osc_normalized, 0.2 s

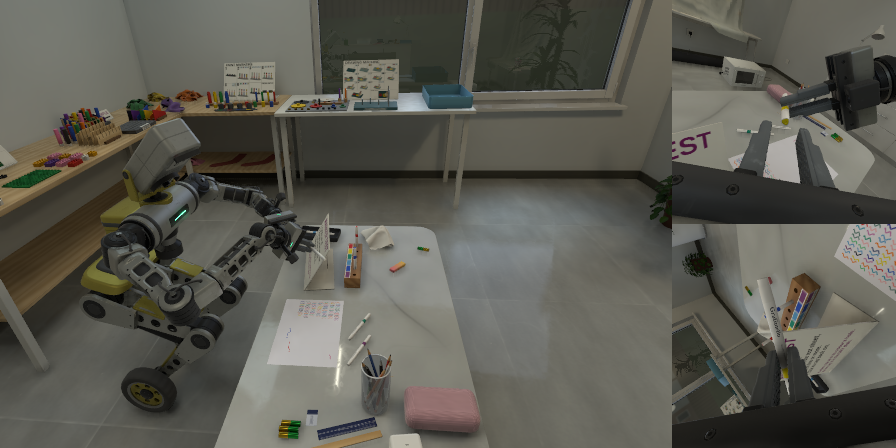R 546 6 238, 47 65 -59, -48 -38 -79, 10. L 483 71 243, 74 -66 -13, -64 -75 13, 28. Base. Camera 832 -1039 919, -16 86 -49, 99 16 -4

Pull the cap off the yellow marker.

[0.000, 0.000, 0.000, 0.000, 0.000, 0.000, 1.00, 0.000, 0.000, 0.000, 0.000, 0.000, 0.000, 0.48, 0.000, 0.000, -0.188]
